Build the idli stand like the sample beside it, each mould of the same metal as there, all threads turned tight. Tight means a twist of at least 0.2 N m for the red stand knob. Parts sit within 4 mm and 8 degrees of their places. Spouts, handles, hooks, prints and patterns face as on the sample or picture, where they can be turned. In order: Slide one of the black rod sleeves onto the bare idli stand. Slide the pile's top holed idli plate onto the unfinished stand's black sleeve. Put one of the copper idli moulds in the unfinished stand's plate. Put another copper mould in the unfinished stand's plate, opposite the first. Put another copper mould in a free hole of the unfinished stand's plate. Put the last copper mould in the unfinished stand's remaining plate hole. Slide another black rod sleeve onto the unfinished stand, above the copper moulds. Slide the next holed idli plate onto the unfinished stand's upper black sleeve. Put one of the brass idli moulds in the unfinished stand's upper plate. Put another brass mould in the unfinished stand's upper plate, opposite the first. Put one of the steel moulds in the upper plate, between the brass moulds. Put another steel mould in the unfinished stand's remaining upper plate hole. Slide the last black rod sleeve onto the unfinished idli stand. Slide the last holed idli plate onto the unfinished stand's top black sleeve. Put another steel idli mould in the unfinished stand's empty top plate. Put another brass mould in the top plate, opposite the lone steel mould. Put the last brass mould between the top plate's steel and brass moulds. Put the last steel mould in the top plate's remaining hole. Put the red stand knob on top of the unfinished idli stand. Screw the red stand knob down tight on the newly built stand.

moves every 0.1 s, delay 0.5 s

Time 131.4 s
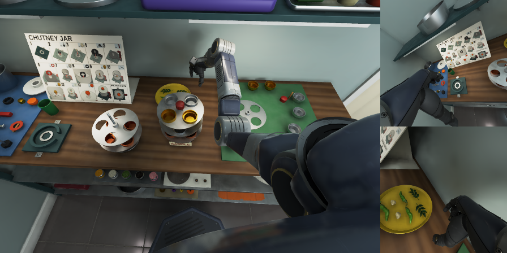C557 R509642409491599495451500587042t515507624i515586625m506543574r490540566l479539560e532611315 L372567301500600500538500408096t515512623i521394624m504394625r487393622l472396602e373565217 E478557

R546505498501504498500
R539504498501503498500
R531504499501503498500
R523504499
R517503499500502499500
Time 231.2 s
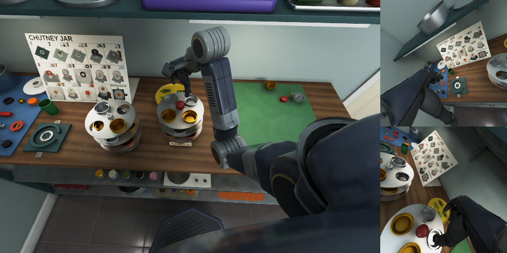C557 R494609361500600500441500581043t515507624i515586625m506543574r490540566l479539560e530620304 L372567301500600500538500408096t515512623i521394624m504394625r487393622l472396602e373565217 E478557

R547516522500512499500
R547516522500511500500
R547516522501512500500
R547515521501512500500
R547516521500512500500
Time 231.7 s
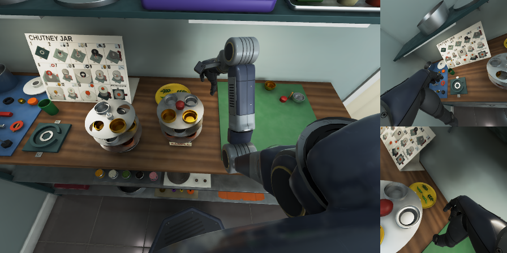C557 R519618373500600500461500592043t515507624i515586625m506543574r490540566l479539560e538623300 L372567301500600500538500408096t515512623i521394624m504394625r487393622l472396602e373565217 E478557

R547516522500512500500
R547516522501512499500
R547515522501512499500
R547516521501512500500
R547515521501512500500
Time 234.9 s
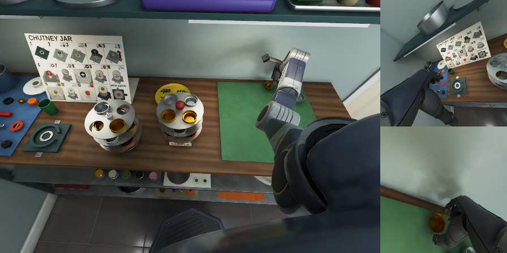C557 R604652415500600499535501594042t515507624i515586625m506543574r490540566l479539560e564603320 L372567301500600500538500408096t515512623i521394624m504394625r487393622l472396602e372565217 E478557

R500499499t500503500i500496500r500500499
Rt501508499i501492499m500500497r500500497l500500498
Rt501512499i501489499
R499498498m500500497r500500497l501500497
R495492496501499500500t500513499i501488498m500500497r500500497
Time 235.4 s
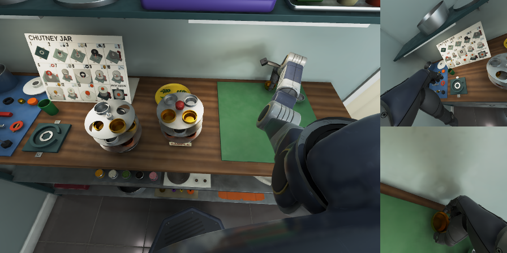C557 R604656415500600500535501594035t515512624i515580626m506543574r490540566l479539560e564603320 L372567301500600500538500408096t515512623i521394624m504394625r487393622l472396602e372565217 E478557

R488485494501498500500i501487498m500500497r500500497l501501497
R478482489500496500500m500500497r500500497
R468482485500494500500m500500497r500500497l500500498
R461482481500492500500m500500497r500501497l500500498
R456480479499491500500
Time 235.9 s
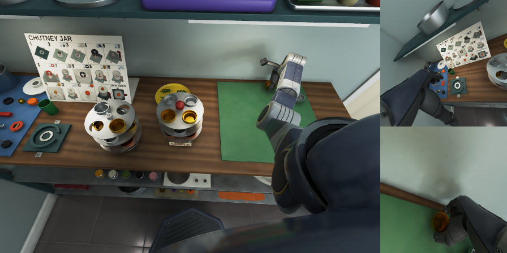C557 R604655415500600500535500594033t515513624i515578625m506543571r490540563l479539557e564603320 L372567301500600500538500408096t515512623i521394624m504394625r487393622l472396602e372565217 E478557

R453480478499490500500m500501497l500501498
R453480478500490500500
R453480477500491501500r499501499l500501499
R453480477499491501500
R453480478499491501500
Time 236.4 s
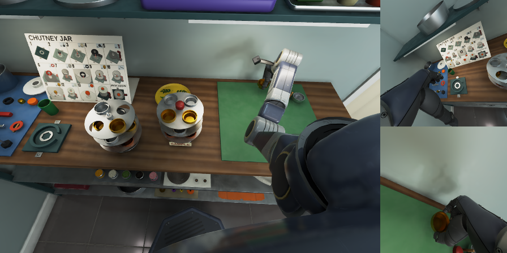C557 R589646408500600501525499597033t515513624i515578625m506543566r490540558l479540553e556612314 L372567301500600500538500408096t515512623i521394624m504394625r487393622l472396602e372565217 E478557

R453480478499490500500m500501499r500501499l500501499
R453480478499490500500
R453480478499491501500
R453479478500491501500
R454480478500491500500
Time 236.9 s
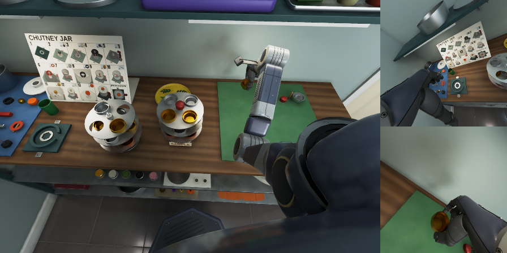C557 R563635396500600501508499600033t515513624i515578625m506544563r490541557l478541551e547621305 L372567301500600500538500408096t515512623i521394624m504394625r487393622l472396602e373565217 E478557

R454480478499491500500
R454480479499491501500
R454480479500490501500
R454480478500490500500
R455480478499491500500
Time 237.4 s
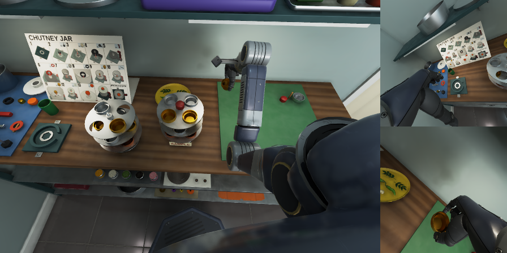C557 R537624384500600501491499600034t515513624i515578625m506545562r490542556l478542551e541623300 L372567301500600500538500408096t515512623i521394624m504394625r487393622l472396602e373565217 E478557

R454480478499491501500
R454482478500491501500
R454483478500491500500
R454483477500490500500
R453484477500490501500
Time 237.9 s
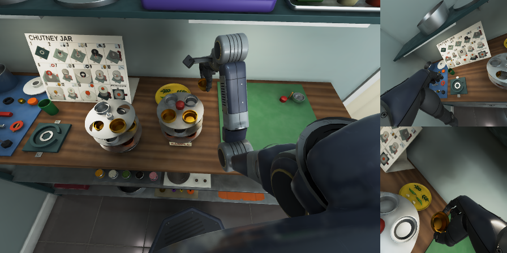C557 R512614373501600500473500596034t515513624i515578625m506545562r490542556l478542551e535622301 L372567301500600500538500408096t515512623i521394624m504394625r487393622l472396602e373565217 E478557

R453486477500491501500
R453488477499491500500
R453488477500490500500
R453489477500490501500
R453490477500490501500
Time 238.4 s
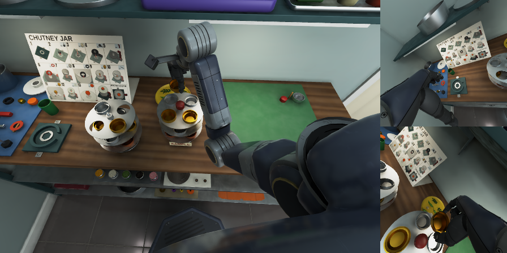C557 R486604361500600500457500590034t515513624i515578625m506545562r490542556l478542551e525618305 L372567301500600500538500408096t515512623i521394624m504394625r487393622l472396602e373565217 E478557

R452491477500490500500
R452493477500491500500
R452496477500491501500
R452501477500490501500
R454507477500490501500
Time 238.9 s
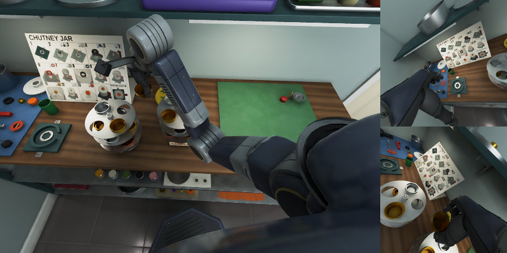C557 R459598348500600500441500581034t515513624i515578625m506545562r490542556l478542551e513611306 L372567301500600500538500408096t515512623i521394624m504394625r487393622l472396602e373565217 E478557

R461516480500492501500
R469523484500494501500
R480526490500496501500
R489524494500497501500
R496520497
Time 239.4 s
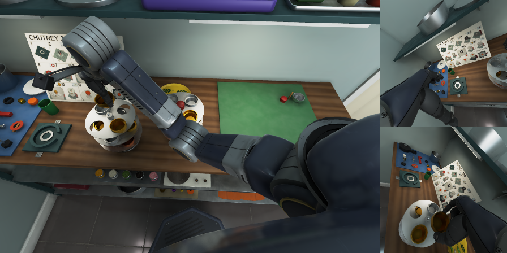C557 R432597336501600500427501569034t515513624i515578625m506545562r490542556l478542551e501604304 L372567301500600500538500408096t515512623i521394624m504394625r487393622l472396602e373565217 E478557

R499515498
R501510499
R502505500
R502502500
hold
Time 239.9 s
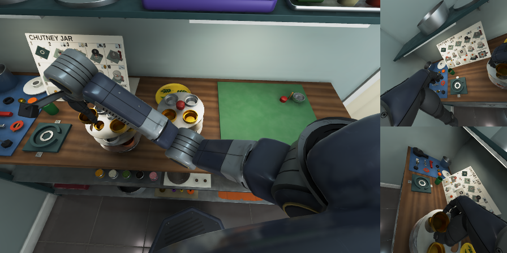C557 R419609330501600500421501562034t515513624i515578625m506545562r490542556l478542551e498606299 L373567301500600500538500408096t515512623i521394624m504394625r487393622l472396602e373565217 E478557

hold
hold
hold
hold
R503499500
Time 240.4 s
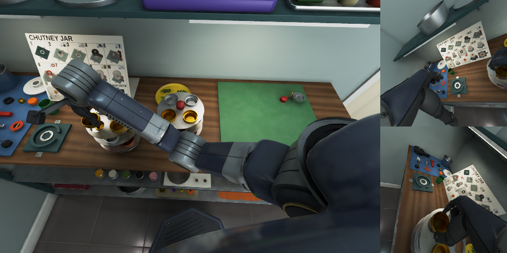C557 R419613329500600500421500562034t515513624i515578625m506545562r490542556l478542551e500608297 L372567301500600500538500408096t515512623i521394624m504394625r487393622l472396602e373565217 E478557

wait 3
R501505500
R500512501
R500515501
R500514500
R501511499
R502506499t499510499i501491499r500501500
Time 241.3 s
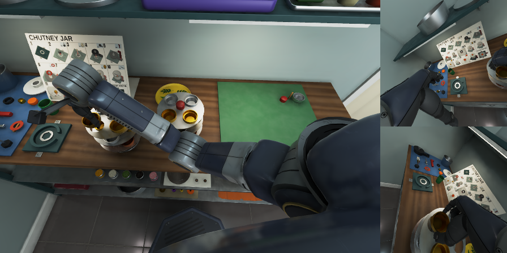C557 R419613330500600500421500562034t515513624i515578625m506545562r490542556l478542551e500608297 L372567301500600500538500408096t515512623i521394624m504394625r487393622l472396602e373565217 E478557

R502503499t500503500i501497500r500501500
Rt500499500i500501500r500499500
R501500500t501498500i500502500r500499500
R501500500t500497500i499503500
Rt500496500i500504500
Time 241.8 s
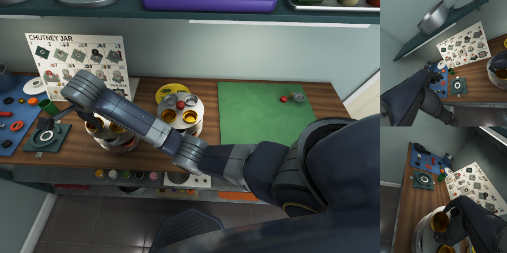C557 R418620330500600500421500562034t515513624i515578625m506545562r490542556l478542551e502611296 L372567301500600500538500408096t515512623i521394624m504394625r487393622l472396602e373565217 E478557

Rt500498500i500504500m500499502r500500502l500499501
R502498499t500498500i500504500m500499506r500499504l500499503
R502489499r500497504l501498506
R504479500m500500506r500499506l500499504
R513473503500502500500m500500506
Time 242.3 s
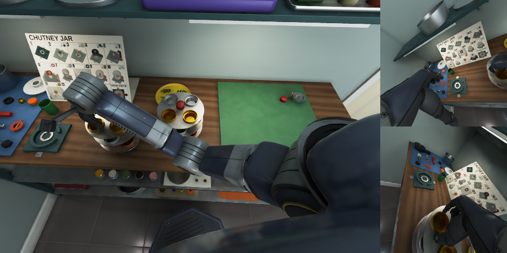C557 R418621330500600500421500562037t515510624i515581625m506545562r490542556l478542551e503612296 L372567301500600500538500408096t515512623i521394624m504394625r487393622l472396602e373565217 E478557

R525472506500504500500m500499505r500501503l500500502
R539479510500507500500r500500502
R549488514500509500500r500500502
R554495515500510500500m500500501r500500502l501500502
R556498515500510500500
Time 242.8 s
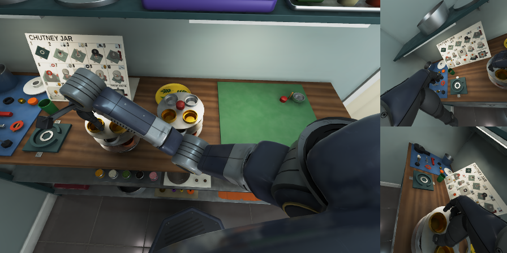C557 R419617330500600500421500562043t515507624i515586625m506544569r490540561l478540556e502610297 L372567301500600500538500408096t515512623i521394624m504394625r487393622l472396602e373565217 E478557

R556500515500511499500
R555500515500511499500l500499501
R555500515500510499500
R555501515500510499500
R555502515500510500500
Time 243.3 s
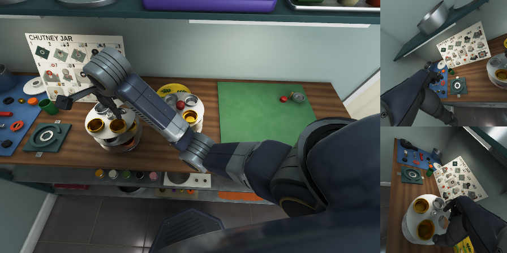C557 R440608336499600500430499572042t515507624i515586625m506543574r490540566l478540558e508613299 L373567301500600500538500408096t515512623i521394624m504394625r487393622l472396602e373565217 E478557

R555502515500510500500
R555503515500510499500
R554505515499510499500
R554506515500510500500
R554507515500510500500
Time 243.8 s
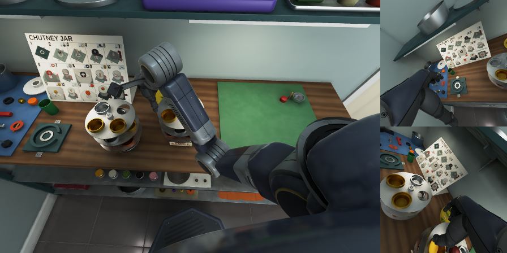C557 R469608345500600500446500584042t515507624i515586625m506543574r490540566l479539560e520620298 L372567301500600500538500408096t515512623i521394624m504394625r487393622l472396602e373565217 E478557

R554508515500511499500
R554508515500511499500
R554510515500510500500
R553511515500510500500
R553512515500510500500
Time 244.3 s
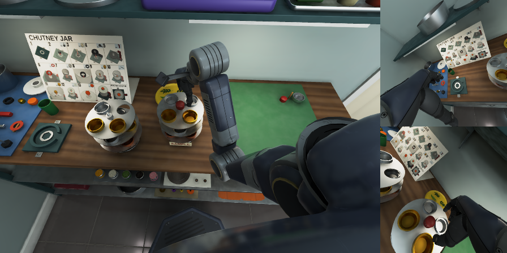C557 R498610353499600500463500593042t515507624i515586625m506543574r490540566l479539560e530624296 L372567301500600500538500408096t515512623i521394624m504394625r487393622l472396602e373565217 E478557

R553512515501510500500
R554512514501510499500
R553512514500510499500
R553511515500510500500
R553511515500510500500
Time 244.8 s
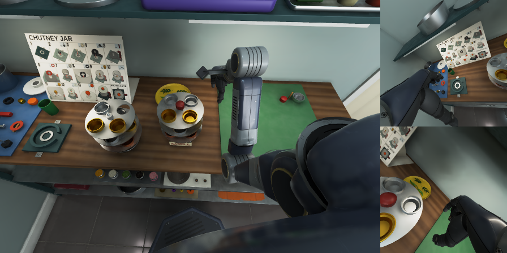C557 R527616362500600499482500598042t515507624i515586625m506543574r490540566l479539560e538627293 L372567301500600500538500408096t515512623i521394624m504394625r487393622l472396602e373565217 E478557

R553511514501510499500
R553512514501510499500
R553511515501510500500
R553511514500510500500
R553512514500511499500
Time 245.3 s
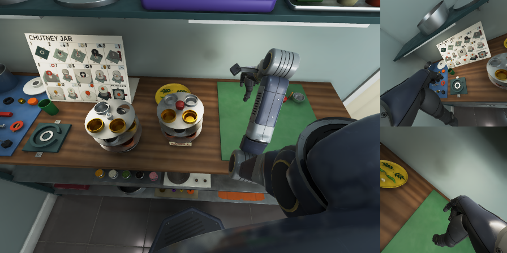C557 R556622370499600499500501600042t515507624i515586625m506543574r490540566l479539560e544627294 L372567301500600500538500408096t515512623i521394624m504394625r487393622l472396602e373565217 E478557

R552512515501511499500
R552511515501510500500
R553511515501510500500
R553511514500510499500
R552511514500510499500
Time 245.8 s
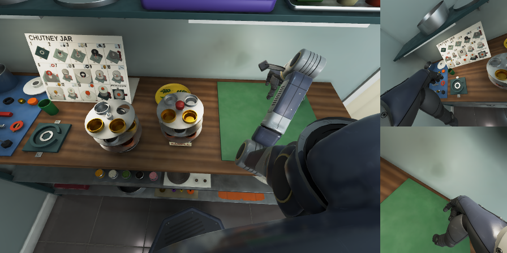C557 R584629379499600499519501598042t515507624i515586625m506543574r490540566l479539560e550623301 L372567301500600500538500408096t515512623i521394624m504394625r487393622l472396602e372565217 E478557

R548513514501510499500
R542515512501508499500
R531517509501506499500
R521518506501505499500
R512517503
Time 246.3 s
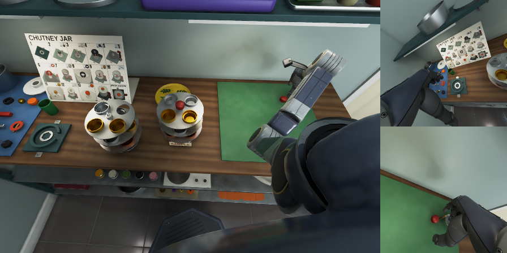C557 R613636387499600499537501593042t515507624i515586625m506543574r490540566l479539560e560615309 L372567301500600500538500408096t515512623i521394624m504394625r487393622l472396602e372565217 E478557

R506513502
R502509500
R500505499500501500500
R500502499
hold
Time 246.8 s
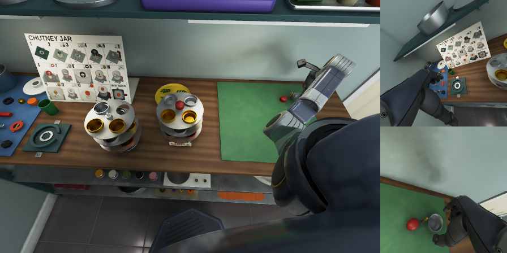C557 R633645393500600500550501587042t515507624i515586625m506543574r490540566l479539560e570607314 L372567301500600500538500408096t515512623i521394624m504394625r487393622l472396602e372565217 E478557

hold
hold
hold
R498500499
hold
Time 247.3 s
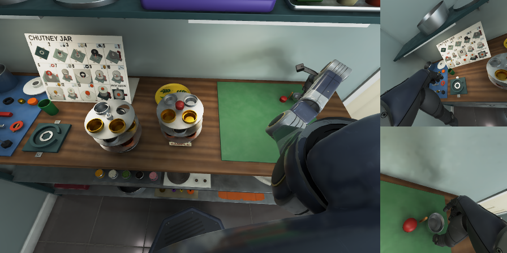C557 R635650394500600500551500586042t515507624i515586625m506543574r490540566l479539560e571606314 L372567301500600500538500408096t515512623i521394624m504394625r487393622l472396602e372565217 E478557

R498499499
hold
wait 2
R500507499
R500514500t500503500i500496500
R500514500t500504500i500495500
